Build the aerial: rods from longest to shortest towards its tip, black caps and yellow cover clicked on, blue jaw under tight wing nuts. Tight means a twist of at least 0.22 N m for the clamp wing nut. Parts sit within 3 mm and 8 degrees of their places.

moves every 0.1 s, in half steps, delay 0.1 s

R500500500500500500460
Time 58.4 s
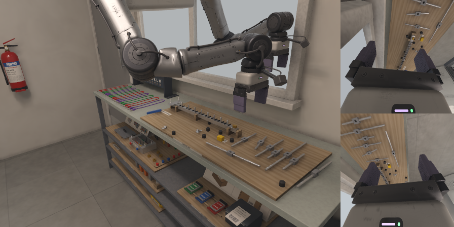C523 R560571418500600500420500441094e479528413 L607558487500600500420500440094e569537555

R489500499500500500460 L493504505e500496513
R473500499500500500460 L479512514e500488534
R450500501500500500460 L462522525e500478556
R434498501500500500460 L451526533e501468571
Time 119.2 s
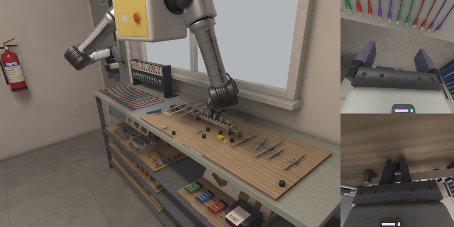C523 R551631525479597485559500419016e547571453 L399592627500600500561500421094e377541548

R487436510
R476426522
R455432541
R437446558
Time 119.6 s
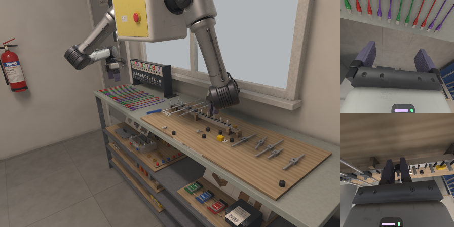C523 R548617528479597485559500419016e546572456 L399592627500600500561500421094e377541548

R430468565e474514563
R432488561e473510560
R448502548
R461508533
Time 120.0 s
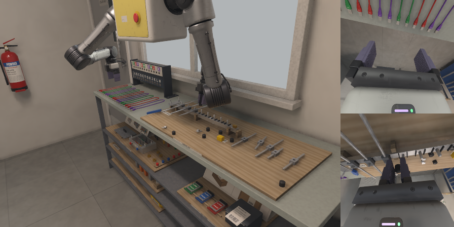C523 R534611541479597484559500419016e540574468 L399592627500600500561500421094e377541548

R481506518
hold
R500500500
hold
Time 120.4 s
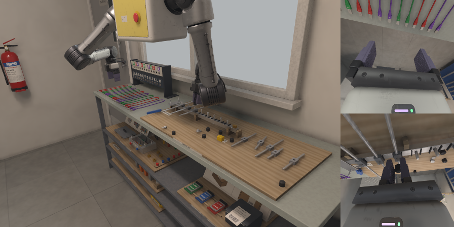C523 R530612545479597485559500419016e539575470 L399592627500600500561500421094e377541548

R498502499
R500506500
R501512498
R500516500
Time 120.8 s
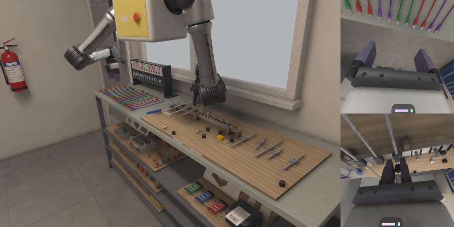C523 R530613544479597485559500419016e538575470 L399592627500600500561500421094e377541548

R500516500
R500516500
R500516500
R500514500
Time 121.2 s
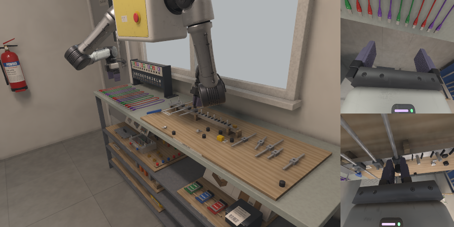C523 R530617544479597485559500419016e538575470 L399592627500600500561500421094e377541548

R500508500500500500510
R500504500500500500507
R500502500
hold
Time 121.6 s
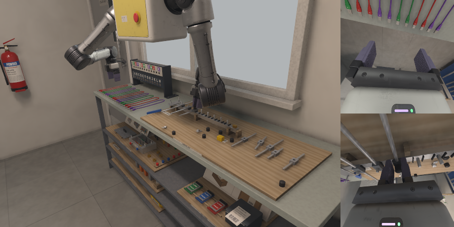C523 R530618544479597485559500419026e538575470 L399592627500600500561500421094e377541548

hold
hold
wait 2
R500482500501500498500
R498466499502500497500
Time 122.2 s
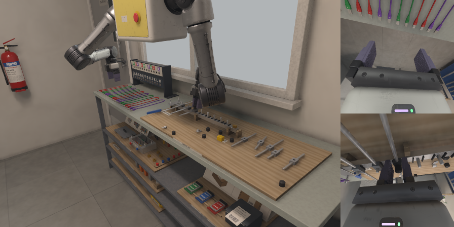C523 R530618544479597485559500419023e538575470 L399592627500600500561500421094e377541548

R494476495510500487500
R487494490517500475500
R483502487519500472500
R487502490518500476500
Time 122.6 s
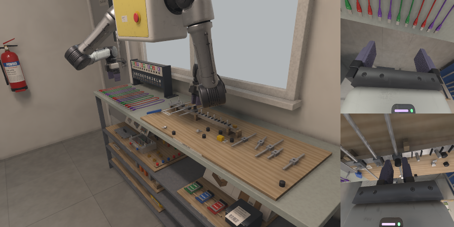C523 R528614543492599493559500419023e537575464 L399592627500600500561500421094e377541548

R494502495
R498502499504500495500
hold
R500500500500500500476
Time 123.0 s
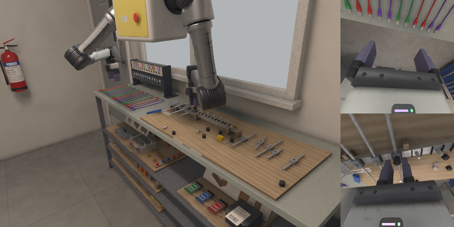C523 R527614542500600500559500419023e536575461 L399592627500600500561500421094e377541548

hold
hold
hold
hold
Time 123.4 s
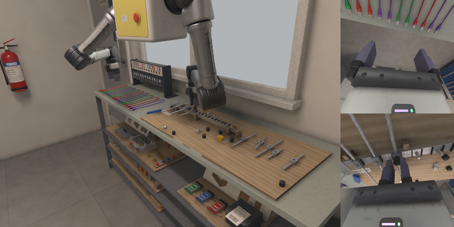C523 R527614542500600500559500419008e536575461 L399592627500600500561500421094e377541548

hold
hold
R500508500
R500516500
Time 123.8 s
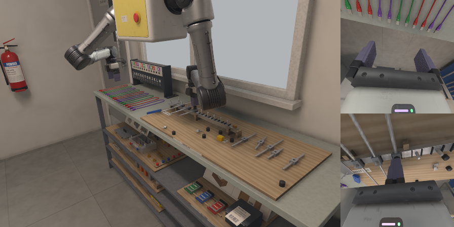C523 R527615542500600500559500419000e536575461 L399592627500600500561500421094e377541548

R498518499
R498522499
R498526499
R500530500
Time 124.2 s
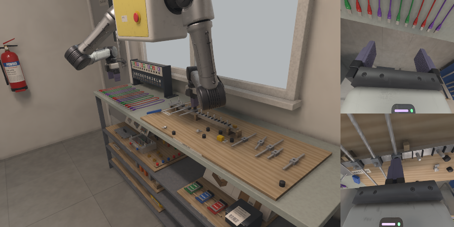C523 R527615542500600500559500419000e536575461 L399592627500600500561500421094e377541548

hold
hold
R500508500
R502484497500500500530
R515460481
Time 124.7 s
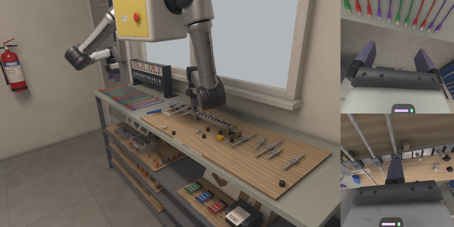C523 R527615542500600500559500419000e536575461 L399592627500600500561500421094e377541548

R532450462
R552470439e540484442
R564494423e547476420
R573508412e545468409
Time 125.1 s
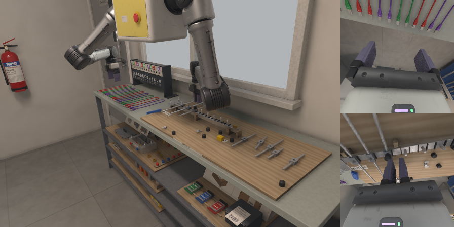C523 R535608533500600500559500419021e543572449 L399592627500600500561500421094e377541548

R573514412e541462408
R571514415e540456412
R572514417
R572516414
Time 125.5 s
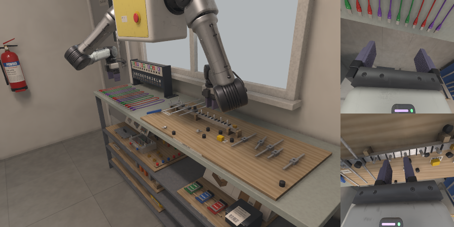C523 R550610514500600500559500419030e552563430 L399592627500600500561500421094e377541548

R572516414
R571514415
R572514417
R571514415
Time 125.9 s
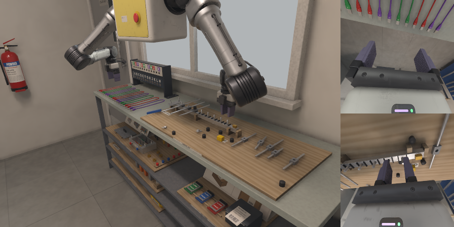C523 R566613495500600500559500419030e559550414 L399592627500600500561500421094e377541548

R572514414
R572516414
R571516415
R569514417
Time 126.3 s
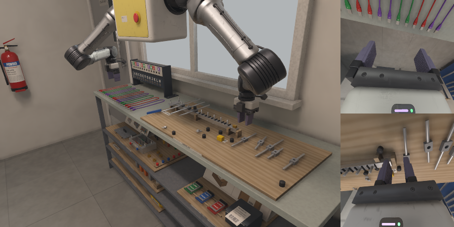C523 R581617477500600500559500419030e564535403 L399592627500600500561500421094e377541548

R567512420
R560512430
R548510441
R537508455
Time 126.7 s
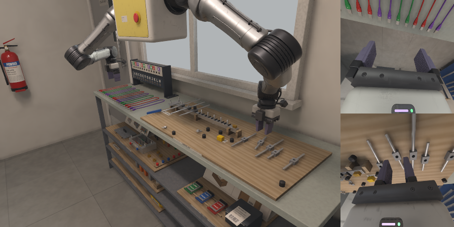C523 R595619460500600500559500419030e568526399 L399592627500600500561500421094e377541548

R526506470
R514502485
R504500495
hold
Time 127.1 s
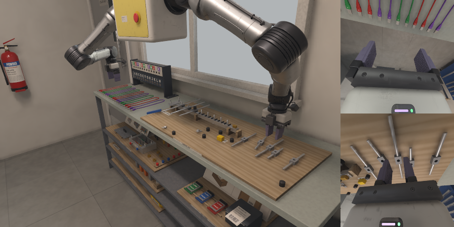C523 R600620455500600500559500419030e569524398 L399592627500600500561500421094e377541548

hold
R497516500
R497532500
R497540500
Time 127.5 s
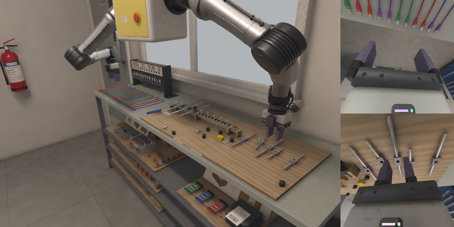C523 R599624455500600500559500419030e568526399 L399592627500600500561500421094e377541548

R500540500
R500534500
R500528500
hold
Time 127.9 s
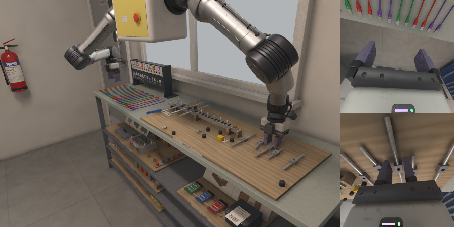C523 R599631455500600500559500419030e566532402 L399592627500600500561500421094e377541548

R500504500
hold
R500500500500500500470
hold
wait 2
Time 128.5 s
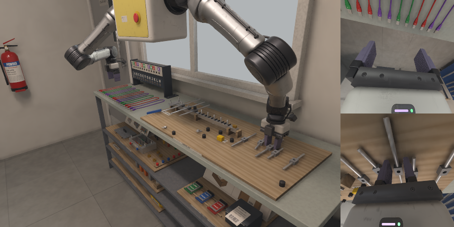C523 R599632455500600500559500419030e566533402 L399592627500600500561500421094e377541548

hold
hold
hold
hold
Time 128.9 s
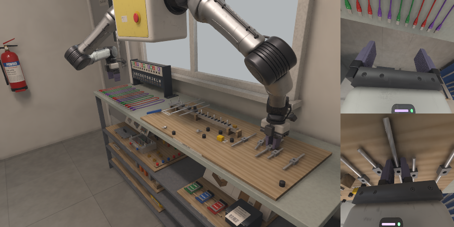C523 R599632455500600500559500419019e566533402 L399592627500600500561500421094e377541548

R495480506
R488458516
R474450533
R460454552
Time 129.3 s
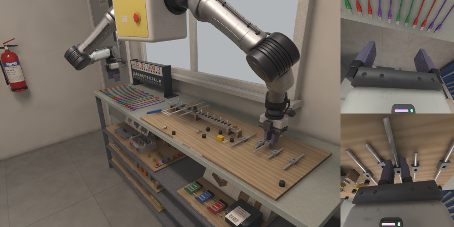C523 R597624458500600500559500419019e567529400 L399592627500600500561500421094e377541548

R446462570
R439470579
R436476582
R435480584
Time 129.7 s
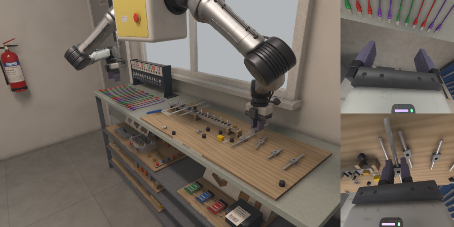C523 R584617475500600500559500419019e564536403 L399592627500600500561500421094e377541548

R435482584
R435480584
R435480584
R435480584
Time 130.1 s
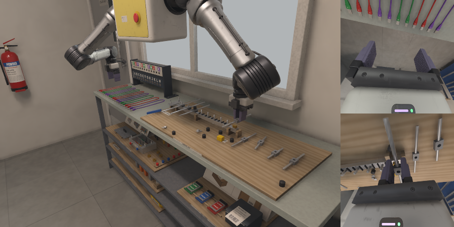C523 R570613493500600500559500419019e559549413 L399592627500600500561500421094e377541548

R435482584
R435482584
R435480584
R435480584e476548583
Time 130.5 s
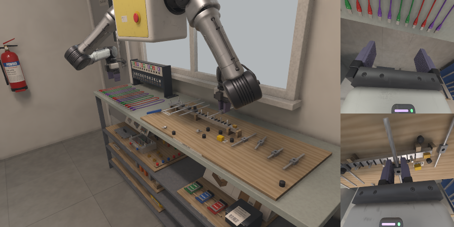C523 R556609511500600500559500419019e553562429 L399592627500600500561500421094e377541548

R435484584
R438488581
R442500574
R451516563
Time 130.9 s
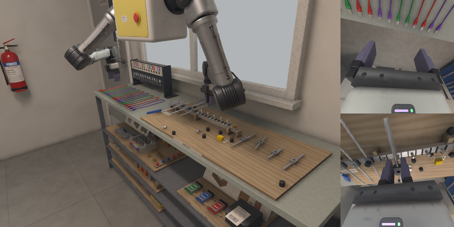C523 R543607528500600500559500419019e547570447 L399592627500600500561500421094e377541548

R468530541
R484536521
R495524506
hold
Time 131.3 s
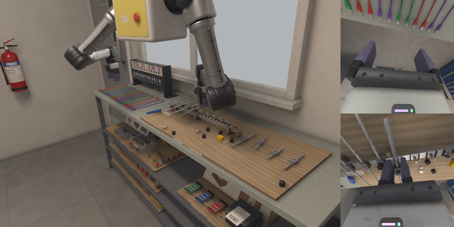C523 R538613534500600500559500419019e543572453 L399592627500600500561500421094e377541548

hold
R498504499
R498510499
R500514500
R500514500
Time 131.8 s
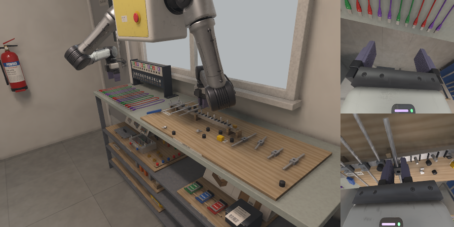C523 R538614534500600500559500419019e543573453 L399592627500600500561500421094e377541548

R500518500
R498524499
R500524500
R500520500
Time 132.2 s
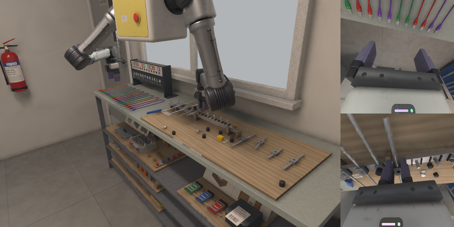C523 R538619534500600500559500419019e542573452 L399592627500600500561500421094e377541548

R500514500
R500510500500500500510
R500504500500500500507
hold
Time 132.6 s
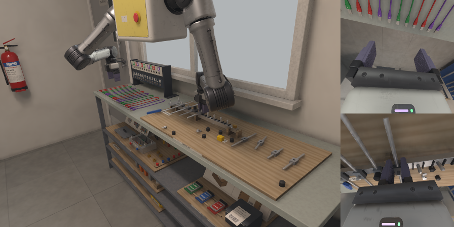C523 R538622534500600500559500419019e542573452 L399592627500600500561500421094e377541548

hold
hold
hold
hold
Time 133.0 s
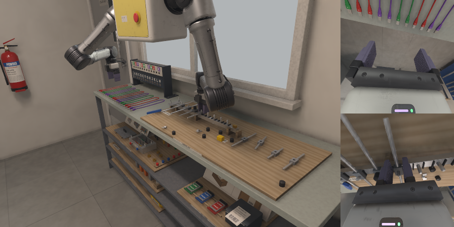C523 R538622534500600500559500419026e542573452 L399592627500600500561500421094e377541548

hold
R502480497
R506458489500500500504
R516448472e522490474
R528452454e531482456
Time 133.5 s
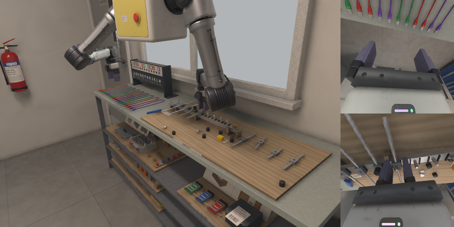C523 R539614531500600500559500419028e544572450 L399592627500600500561500421094e377541548

R543466432
R548486418
R550500412
R551506411
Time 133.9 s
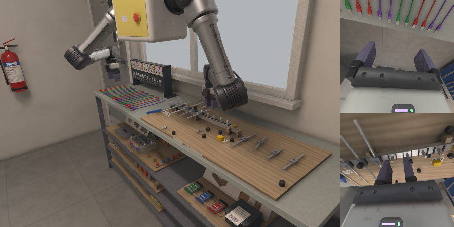C523 R549610515500600500559500419030e551565433 L399592627500600500561500421094e377541548

R553510412
R552510414
R552510414
R552510414
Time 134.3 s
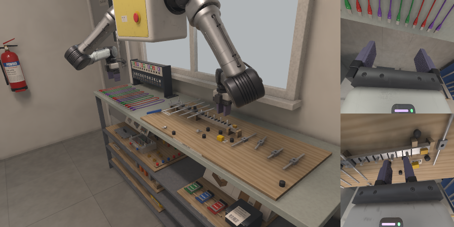C523 R560612496500600500559500419030e556552415 L399592627500600500561500421094e377541548

R552512414
R549514417
R543516425
R537520435
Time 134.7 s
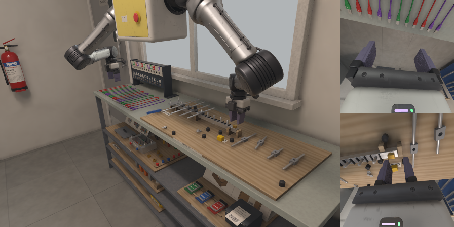C523 R571615478500600500559500419030e561538403 L399592627500600500561500421094e377541548

R526528454
R516530472
R506520489
hold
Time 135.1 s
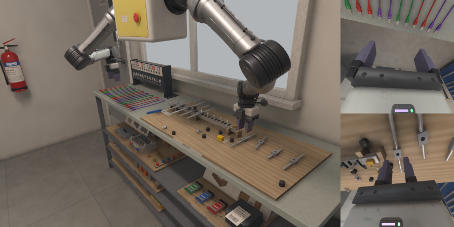C523 R575620471500600500559500419030e561535401 L399592627500600500561500421094e377541548

hold
hold
R501514498
R501530498
R500538500
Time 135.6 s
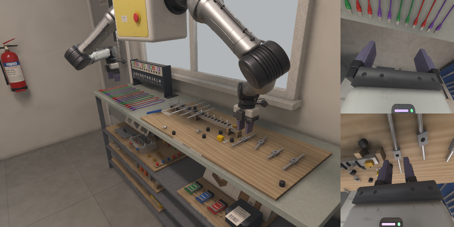C523 R575622471500600500559500419030e560536402 L399592627500600500561500421094e377541548

R499540502
R500534500
R500526500500502500500
R500514500
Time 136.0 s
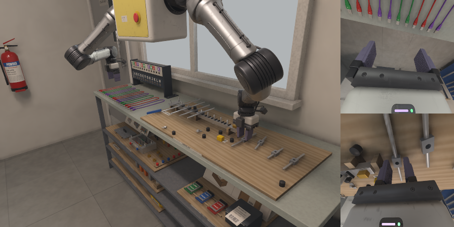C523 R575630471500600500559500419030e558541404 L399592627500600500561500421094e377541548

hold
hold
R501500498500500500470
hold
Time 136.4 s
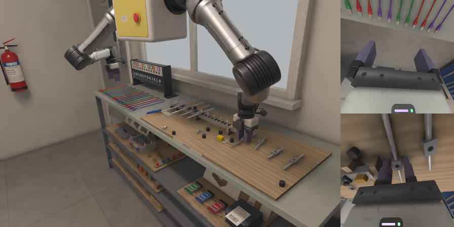C523 R575631471500600500558500419030e558541404 L399592627500600500561500421094e377541548

hold
hold
hold
hold
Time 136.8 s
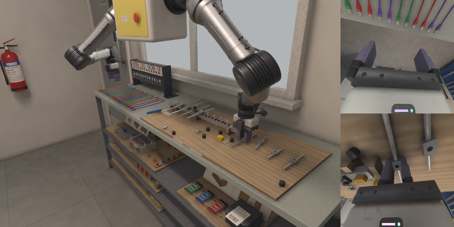C523 R575631471500600500558500419019e558541404 L399592627500600500561500421094e377541548

hold
hold
R499478504
R497454508e519476489
R491436515
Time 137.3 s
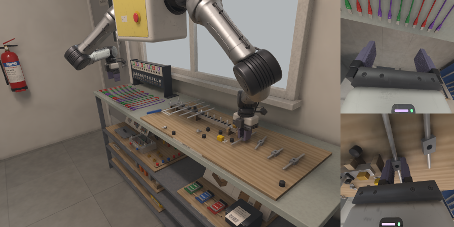C523 R575627472500600500558500419019e560539403 L399592627500600500561500421094e377541548

R481430528
R465438551
R453452570
R448472581
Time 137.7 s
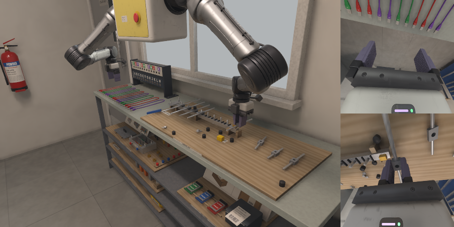C523 R568614482500600500558500419019e560540405 L399592627500600500561500421094e377541548

R445486584
R441494586
R441496586
R444498586500498500500
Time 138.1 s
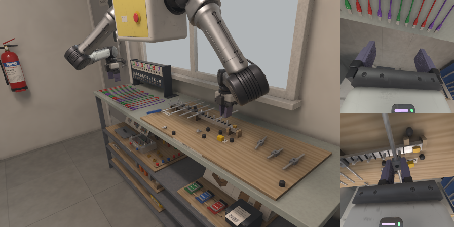C523 R556611500500600500558500419019e554556419 L399592627500600500561500421094e377541548

R446498582
R450500575
R454502566
R466506550
